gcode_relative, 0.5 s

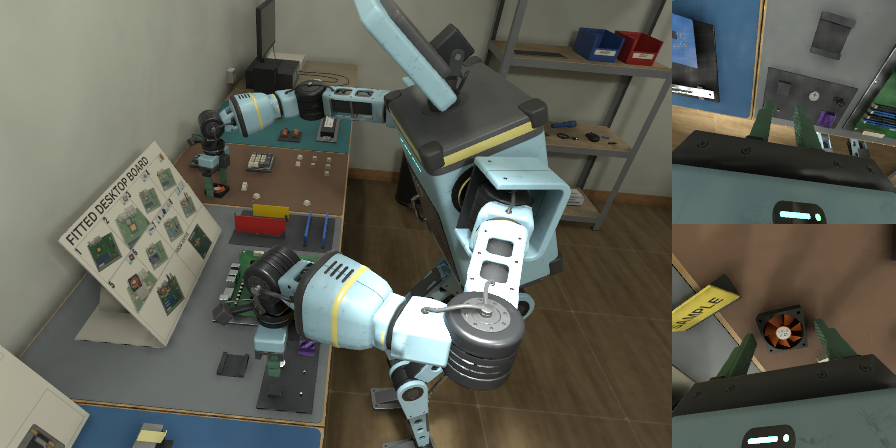R 647 -381 24, 0 0 -100, -40 -91 0, 82. L 482 375 96, -1 0 -100, -21 -98 0, 29. Base. Camera 491 896 764, -15 -81 -57, -99 14 7

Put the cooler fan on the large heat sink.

T1 G91 G1 X0.4 Y0.4 Z-7.4
